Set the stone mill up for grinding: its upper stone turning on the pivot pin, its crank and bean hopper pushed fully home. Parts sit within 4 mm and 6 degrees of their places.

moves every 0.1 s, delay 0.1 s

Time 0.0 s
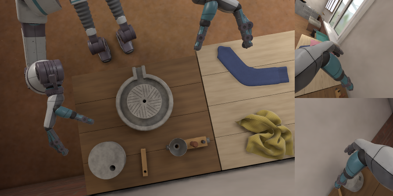C582 R436713245573529438435502424119t521486652i530630654m506630655e355795319 L556661312506533406400504495119t521513652i530370654m506370654e605711407

hold
R500498500e508502502 L500498500e499503495
R500493500e524506507 L500493501e495508486
R500487500e535504510 L500486501e494504485
R500481501e538498512 L500481500e495493491
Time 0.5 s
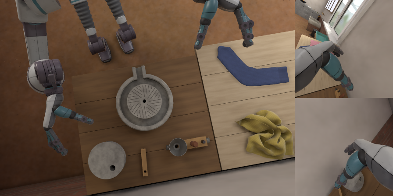C582 R436711245574529439435502424119t521486652i530630654m506630655e360796320 L555659312506533406400503495119t521513652i530370654m506370654e604713404

R500476501e538492510 L499476501e496483495
R500471501e539487506 L499471502e496480495
R500473500e534484505 L500472501e497480496
R500476499e525484507 L500476499499500500500e497481498
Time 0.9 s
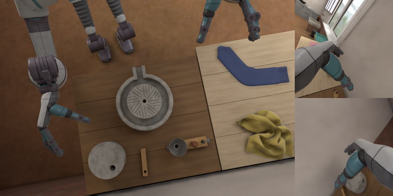C582 R436700245574528439435502424119t521486652i530630654m506630655e376793323 L555648313506533406400504495119t521513652i530370654m506370654e602707401

R501478500e522483508 L500478499e497481499
R500477500e521482507 L500477500e498480500
R500477500e520482507 L500477501e498480500
R500476500499500500500e521481506 L500477500e497480498
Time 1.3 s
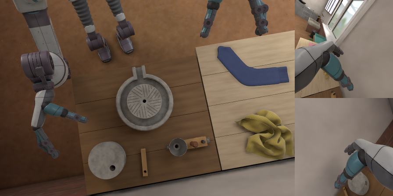C582 R436691245573529438435502424119t521486652i530630654m506630655e386785326 L555640312506532405400503495119t521513652i530370654m506370654e601699400

R500501500500500500500 L500501500e500500500
hold
hold
hold
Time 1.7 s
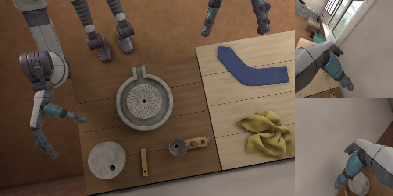C582 R436689245573529438435502424119t521486652i530630654m506630655e387784326 L556638312506532405400503495119t521514652i530370654m506370654e601697400

hold
hold
hold
Li501500500m501500500
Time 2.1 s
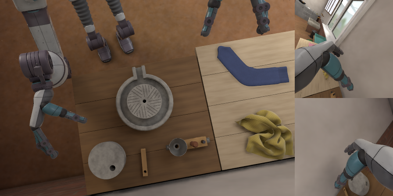C582 R435689245573529438435502424119t521486652i530630654m506630655e387784326 L556638312506532405400504495119t521514652i530370654m506370654e601697400

Li503500500m502500500
Li503500500m503500500
hold
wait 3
R499502500502496502500 L501508493504502499500i501503501m500501500e504496511
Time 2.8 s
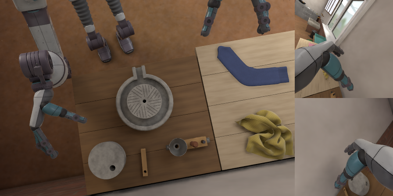C582 R435689245573529438435502424119t521486652i530630654m506630655e387784326 L556638312506532405400504495119t521514652i533371654m509370654e601697400

R497505499504491503500 L502518486508505497500t500496501i501507501m500504500e506490523
R494508498506487504500 L504527479511507495500t500493501i500510501m500507500e508486532
R493510498508485505500 L505534475513509495500t500491501i500510500m500510500e505493526
R492511499510485506500 L505538471515510495500t500490500i500509499m500511500e502504513
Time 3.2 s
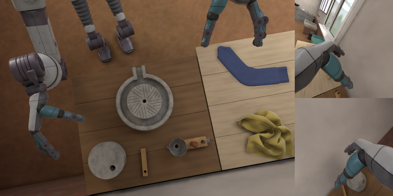C582 R434692245579536451446504416119t521486652i530630654m506630654e383782325 L556646306502543410400509502110t522508653i534380655m509376654e603694408

R492513499511485506500 L505542468516510495500t500490500i500510500m500511500e500509504
R492515498513485505500e479487486 L505543467515509494500t500490500i500510500m500510500e499510500
R491516498514486505500e463483485 L505544467514509495500t500490500i500510500m500510500e498511497
R490516499515488505500e448478485 L505543467513508495500t500489500i500510500m500510500e497512493
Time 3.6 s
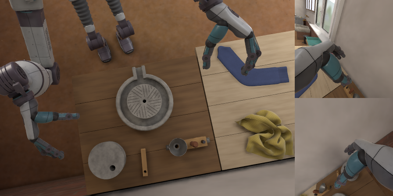C582 R432699245584548475464515408119t521486652i530630654m506630654e375778320 L558664293494561421403514518083t522495653i534393655m509390654e603696410

R490517499516490505500e443475487 L504544467512508495500t500489500i500510500m500511500e497512491
R490518499517492504500e446474490 L504544467512508495500t500489500i500511500m500511500e496512489
R490518499518493503500e449473492 L505545467511508496500t500490500i500506500m500511500e495512486
R491518499519494503500e453471494 L505544466511507496500t500491500i500505500m500505500e493517482
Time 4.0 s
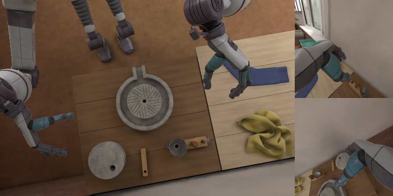C582 R428706246583556499475534410119t521486652i530630654m506630654e354769314 L560683280490575435407516532056t522481653i534407655m509404654e601701406

R491518499520496502500e456470495 L504544466511507495500t500498500i500504500m500505500e491518478
R492517499520498501500e459470496 L504545466512507495500t500498500m500504500e491515478
R493516499519499501500e463471497 L503546466512507495500t500501500i500501500m501500500e491512479
R493513499518501500500e470473497 L503545466511507495500t500494499i500503499m500502499e491509478
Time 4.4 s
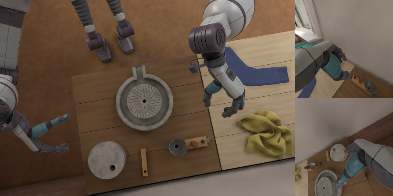C582 R424714247581556519478558421119t521486652i530630654m506630654e336757312 L562701267489586450412515544045t522476653i534411655m509410654e598707398

R494512499517502500500e476477497 L504544466511508495500t500499500i500501500m500501500
R496510499514502500500e483483498 L504545466512508495500m500501500
R497507499510501500500e489487498 L504544466513508495500t500495500i500502500m500503500
R498504500506500500500e494493499 L503544466514508495500t500499500i500499500m500500501
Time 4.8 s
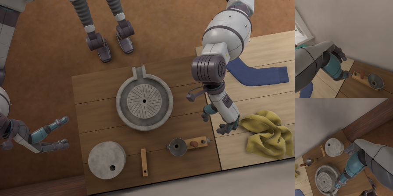C582 R422718247581551529477574437119t521486652i530630654m506630654e325748311 L564720254491594467418512557042t522474653i534412655m509411654e594710388

Re498497500 L503543467514509494500m500499500
L503541468514510493500m500499500
R500500500 L503541470514509494500
L502541475512508495500
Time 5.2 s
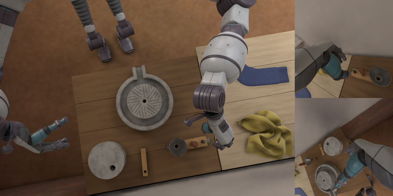C582 R422719247581549531477576439119t521486652i530630654m506630654e324746311 L565736243495599486426506567041t522473653i534411654m509411654e587711375

L501540481509506496500
L500534489505504497500
L500526495e496507497
L500514499
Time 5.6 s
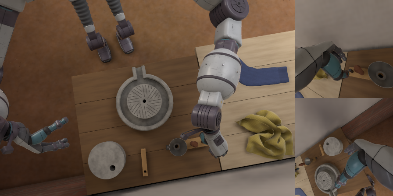C582 R422719247581550531477576439119t521486652i530630654m506630654e324746311 L566753235500600501433499574041t522473653i534411654m509411654e581714365

hold
L500500500
hold
hold
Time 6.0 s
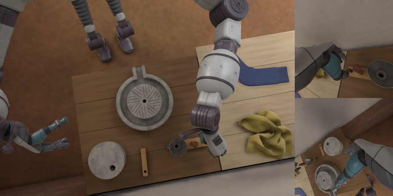C582 R422719247581550531477576439119t521486652i530630654m506630654e324746311 L566755235500600500433500574041t522473653i534411654m509411654e581715365

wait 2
R500498500e496495501 L499501500
R500494500e493488501 Le498497500
R500489500e491482501 L500501500e498494501
R500485500e491479502 Le497492502
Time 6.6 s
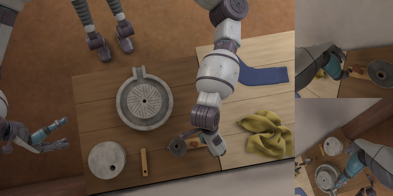C582 R422718247581550531477576439119t521486652i530630654m506630654e323744311 L566756235500600500433500574041t522473653i534411654m509411654e580715366

R499483500e491476502 Le497490502
R500481500499500500500e492474502 L500501500e496488502
R500480500e493473502 Le496488502
R500479500e493472502 L500501500e495487502
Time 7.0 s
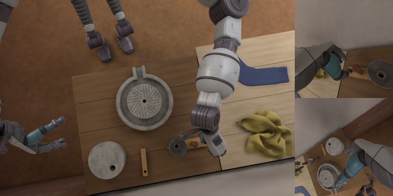C582 R422711247581550531477576439119t521486652i530630654m506630654e319734312 L566756235500600500433500574041t522473653i534411654m509411654e579711366

R500480500e494472503 Le495487503
R500481500e495474503 Le495486502
R499483500e495476503 L500500501e495487502
R500487500e495479503 L499500500e496489502
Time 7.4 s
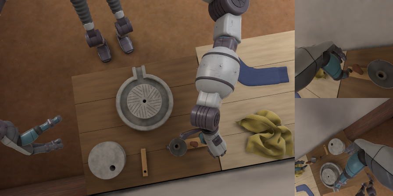C582 R422702247581550531477575438119t521486652i530630654m506630654e317722312 L566756235500600500433500574041t522473653i534411654m509411654e577705367

R500489499e495482502 L500499500e497491501
R500493500e495486501 L500499500e498493501
R500498500501500500500e496492501 L500499500
hold
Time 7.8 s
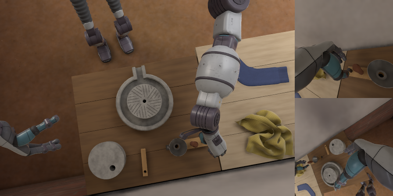C582 R422697247581550531477576439119t521486652i530630654m506630654e315715313 L566756235500600500433500574041t522473653i534411654m509411654e576701368

hold
hold
hold
L499507502t500499500
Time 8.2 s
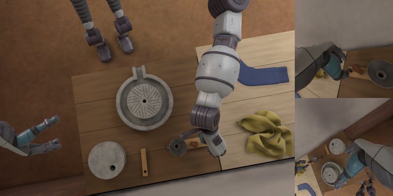C582 R422697247581549532477576439119t521486652i530630654m506630654e314714314 L566756235500600500433500574041t522473653i534411654m509411654e576701368

L498516504t500496500i500504500m500504500
L498521504t500495500m500505500
L499518502t500496500i500505500m500505500
L499516500t500496500i500505500m500505500
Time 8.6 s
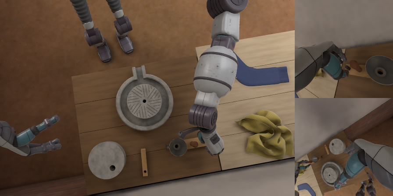C582 R422697247581549531477576439119t521486652i530630654m506630654e314714314 L565762236500600500433500574034t522469653i534415654m509415654e575703369

L499515500t500497500i500505500m500505500
L500509500t500496500i500505500m500505500
Lt499496500i500505500m500505500
Lt499496500i500505500m500505500
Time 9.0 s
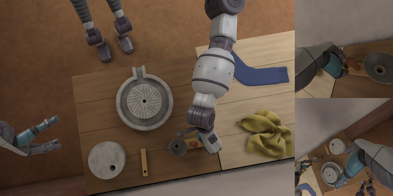C582 R422697247581549531477576439119t521486652i530630654m506630654e314714313 L565767236500600500433500574023t522465653i534421655m509422654e574706369

Lt500496500i500505500m500505500
L500500500t500496500i500505500m500505500
Lt500496500i500505500m500505500
Lt500496500i500505500m500505500
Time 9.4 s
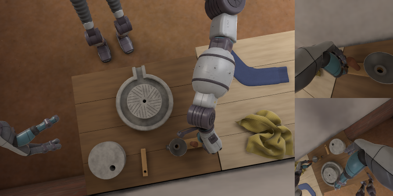C582 R422697247581549531477576439119t521486652i530630654m506630654e314714313 L565767236500600500433500574012t521460653i534428655m509428655e574706369

Lt500496500i500505500m500505500
Lt499500500i500501500m500505500
Lt500494498i499503498m500502498
Lt501487496i499505497m499503497
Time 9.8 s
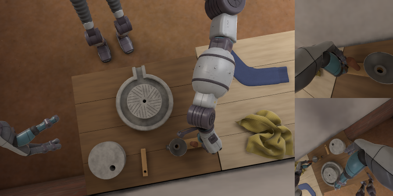C582 R422697247581549531477576439119t521486652i530630654m506630654e314714313 L565767236500600500433500574007t521459654i534431655m509433655e574706369

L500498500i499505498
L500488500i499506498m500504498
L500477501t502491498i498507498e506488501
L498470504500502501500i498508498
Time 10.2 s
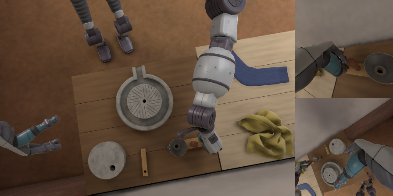C582 R422697247581549531477576439119t521486652i530630654m506630654e314714313 L565766236500600500433500574003t521455652i534430655m509433653e574706369

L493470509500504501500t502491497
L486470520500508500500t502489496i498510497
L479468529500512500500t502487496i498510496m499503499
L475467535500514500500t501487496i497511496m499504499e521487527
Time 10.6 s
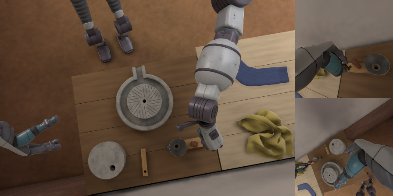C582 R422697247581549532477576439119t521486652i530630654m506630654e314714314 L561752242500600499439501580000t522451651i534434654m509435652e579701373

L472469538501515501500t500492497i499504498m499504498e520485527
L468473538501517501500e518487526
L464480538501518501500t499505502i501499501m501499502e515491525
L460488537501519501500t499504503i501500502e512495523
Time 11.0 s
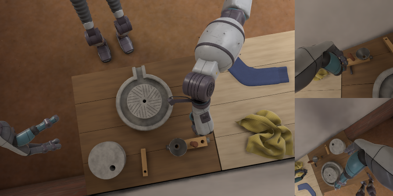C582 R422697247581549531477576439119t521486652i530630654m506630654e314714314 L549739257500600499459501591000t522448650i533435653m508437652e588696385

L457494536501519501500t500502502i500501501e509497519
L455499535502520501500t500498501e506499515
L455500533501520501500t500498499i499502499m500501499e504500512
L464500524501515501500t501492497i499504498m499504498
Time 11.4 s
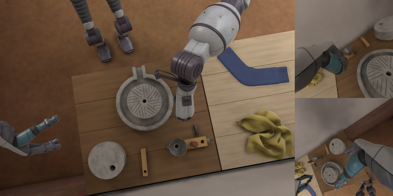C582 R422697247581549532477576439119t521486652i530630654m506630654e314714314 L533737270501600499482501598000t521451653i534436655m509436654e592694393

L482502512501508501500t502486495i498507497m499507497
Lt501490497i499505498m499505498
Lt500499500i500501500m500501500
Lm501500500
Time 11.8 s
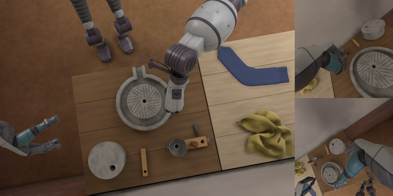C582 R422697247581549531477576439119t521486652i530630654m506630654e314714314 L524737276500600500496500600000t521449652i533437654m508437654e592694395

Lt500499500i500501500
Lt500499500i500499500m500501500
Lt500510502i502486503m499506493
Lt500523504i500467505m497514476
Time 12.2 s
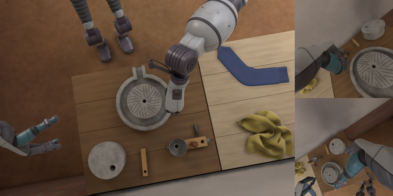C582 R422697247581549531477576439119t521486652i530630654m506630654e314714314 L524737276500600500496500600000t521450653i534435655m509437654e592694395

Lt497547502i494454502m498514456
Lt501546499i490454497m500503455
Lt501536496i489469494m501495468
Lt502521495i493483495m502495486
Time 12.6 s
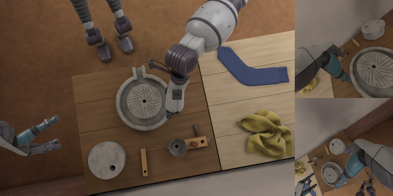C582 R422697247581549531477576439119t521486652i530630654m506630654e314714314 L524737276500600500496500600053t520493656i529388658m507452608e592695395

Lt500510497m501497494
hold
Lt499496501i499505501
L502501499500497500500t499491502i499511502
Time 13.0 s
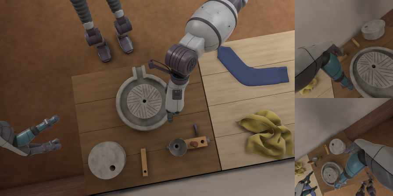C582 R422697247581549531477576439119t521486652i530630654m506630654e314714314 L524737276500600500496500600084t522513652i522371653m508446593e592695395

L504503498499492500500t500488501i500513501
L507505496499487500500t500488500i500512500
L509507495499484501500t500490500i500510500
L510508494499482501500t500491500i500509500
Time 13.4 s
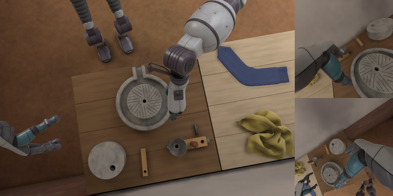C582 R422697247581549531477576439119t521486652i530630654m506630654e314714314 L526738275499600499482501598061t521498653i522388654m508445593e592696395

L510509494499481501500t500491499i500510495
L511509493498481500500t500490495i501510489
L513510493498481500500t501489488i502509485e494507492
L513510492499481500500t503489483i503509487e494506491
